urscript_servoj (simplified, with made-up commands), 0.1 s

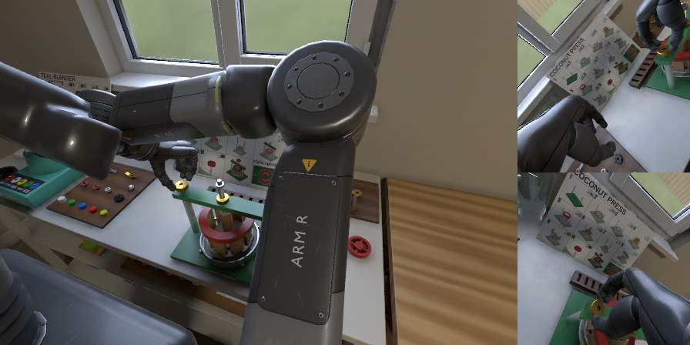R joints 141 -1 -93 103 -90 92 -69, 422 99 942, 0 0 -100, 99 -16 0, 27, tips 15 24 125, 24 66 126, 6 67 126, -10 43 56, -22 42 51. L joints 149 88 -100 125 102 -81 15, 411 331 954, 0 0 -100, -91 42 0, 14, tips 15 -26 124, 15 -67 126, 7 -43 74, -10 -40 66, -22 -39 59. Torso joints 127. Base. Camera 112 -221 1288, 71 29 -64, 35 -94 -4
right: servoj([2.4632, -0.0088, -1.6262, 1.7988, -1.5633, 1.6070, -1.1992])
right: rq_move(183)
right: set_thumb([0.015, 0.024, 0.125])
right: set_index([0.024, 0.066, 0.126])
right: set_middle([0.006, 0.067, 0.126])
right: set_ring([-0.010, 0.043, 0.056])
right: set_little([-0.022, 0.042, 0.051])
left: servoj([2.5925, 1.5323, -1.7389, 2.1732, 1.7742, -1.4110, 0.2691])
left: rq_move(217)
left: set_thumb([0.015, -0.026, 0.124])
left: set_index([0.015, -0.067, 0.126])
left: set_middle([0.007, -0.043, 0.074])
left: set_ring([-0.010, -0.040, 0.066])
left: set_little([-0.022, -0.039, 0.059])
set_torso([0.127])
set_base([0.000, 0.000, 0.0000])

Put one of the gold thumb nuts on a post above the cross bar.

right: servoj([2.4979, 0.0341, -1.5942, 1.7518, -1.5223, 1.6499, -1.2688])
right: rq_move(143)
right: set_thumb([0.015, 0.015, 0.125])
right: set_index([0.024, 0.077, 0.126])
right: set_middle([0.006, 0.077, 0.126])
right: set_ring([-0.010, 0.043, 0.059])
right: set_little([-0.021, 0.040, 0.054])
left: servoj([2.5923, 1.5312, -1.7392, 2.1734, 1.7737, -1.4104, 0.2702])
left: set_thumb([0.016, -0.026, 0.124])
left: set_middle([0.007, -0.044, 0.073])
left: set_little([-0.021, -0.038, 0.058])
